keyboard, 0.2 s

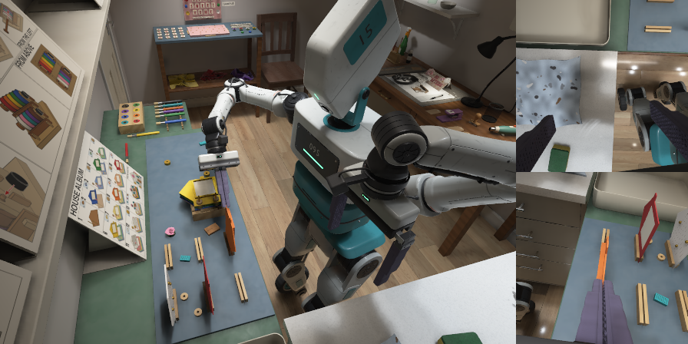R -85 754 712, 19 67 -72, -96 -4 -29, 1. L 203 509 368, 0 100 0, -45 0 89, 128. Base. Camera 912, 2 65 76, 100 -3 0

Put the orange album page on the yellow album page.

R> a3 r19 w3 e1 l1 x1
